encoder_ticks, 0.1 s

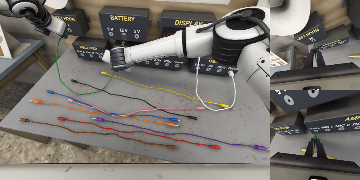R joints 95 -3 -117 74 -128 50 -58, 633 101 59, 69 19 -70, -16 -90 -41, 13. L joints 118 48 -123 92 -115 56 -144, 675 346 208, 69 19 -70, -16 -90 -40, 13. Torso joints 320. Base. Head 0 54. Camera 144 0 480, 59 0 -81, 0 -100 0
3129,2012,714,2893,586,2619,1386,13,3395,2590,650,3092,745,2683,406,13,320,0,0,2048,2047,2658

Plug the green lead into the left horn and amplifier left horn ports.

3125,2012,714,2873,594,2607,1369,0,3386,2576,654,3068,752,2677,398,0,320,0,0,2048,2047,2658
